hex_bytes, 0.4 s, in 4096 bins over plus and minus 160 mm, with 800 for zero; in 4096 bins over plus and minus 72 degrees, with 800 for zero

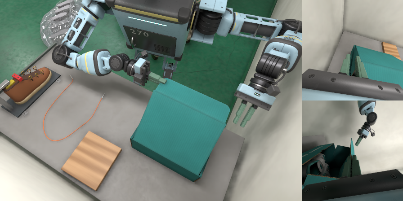R 67 649 458, 87 -1 -48, 2 -100 6, 2. L 323 617 273, -38 62 -68, -88 -4 46, 15. Base. Camera 1747, 2 87 50, 100 -3 0

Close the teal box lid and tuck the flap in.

86766A8057FD7FD5B3FFF83882981A7E979D82FDC0800800800
